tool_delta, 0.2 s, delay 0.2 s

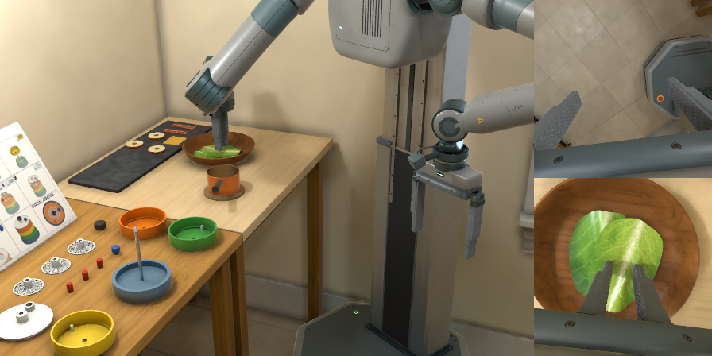R -174 842 2076, 0 100 0, 43 0 90, 30. L 343 724 1239, 0 100 0, -60 0 80, 128. Base. Camera 877, -1 42 91, 100 3 0

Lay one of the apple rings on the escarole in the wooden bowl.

R578482459500500500516 L500500500 B500500500
